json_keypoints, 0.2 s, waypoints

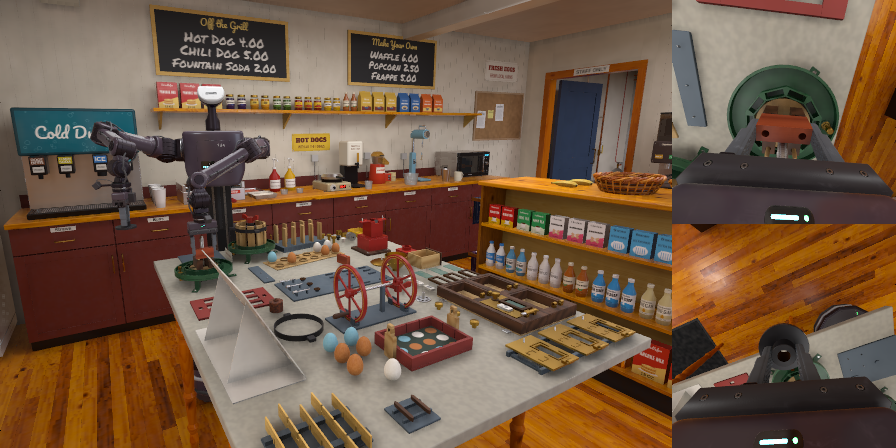R 538 -340 282, 0 0 -100, -100 3 0, 33. L 533 -59 145, 0 0 -100, 26 -97 0, 71. Base. Camera 2260 65 621, -95 24 -22, 25 97 -1
{"right": {"points": [537.4, -340.4, 402.3, 563.9, -341.4, 282.4, 511.2, -339.6, 282.3]}, "left": {"points": [533.8, -59.0, 265.2, 545.2, -103.0, 145.2, 521.8, -15.3, 145.2]}, "base": [0.0, 0.0, 0.000]}

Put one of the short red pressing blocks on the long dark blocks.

{"right": {"points": [537.2, -340.2, 403.5, 547.5, -340.6, 283.5, 527.5, -340.0, 283.4]}, "left": {"points": [533.8, -59.0, 258.3, 544.2, -98.2, 138.4, 523.4, -20.1, 138.2]}}
